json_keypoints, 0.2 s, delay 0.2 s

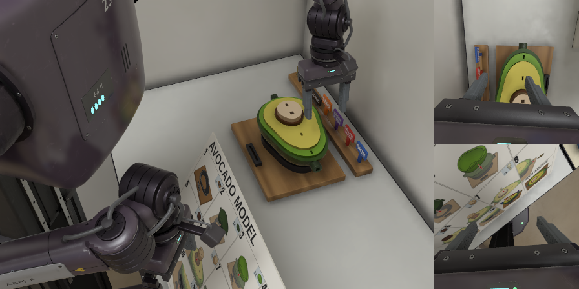R 213 -57 198, 9 0 -100, 0 -100 0, 110. L 373 427 177, 10 -15 -98, -85 -53 0, 69. Base. Camera 447 -454 955, -25 66 -71, 95 31 -5
{"right": {"points": [202.6, -57.5, 318.0, 212.9, 7.5, 198.4, 212.9, -122.5, 198.4]}, "left": {"points": [361.4, 444.2, 295.2, 335.5, 403.0, 176.9, 410.5, 450.0, 177.3]}, "base": [0.0, 0.0, 0.000]}

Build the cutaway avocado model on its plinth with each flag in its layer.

{"right": {"points": [203.5, -56.5, 317.8, 213.8, 8.4, 198.2, 213.8, -121.6, 198.3]}, "left": {"points": [344.2, 487.0, 279.4, 343.9, 454.3, 161.5, 379.1, 487.6, 162.1]}}
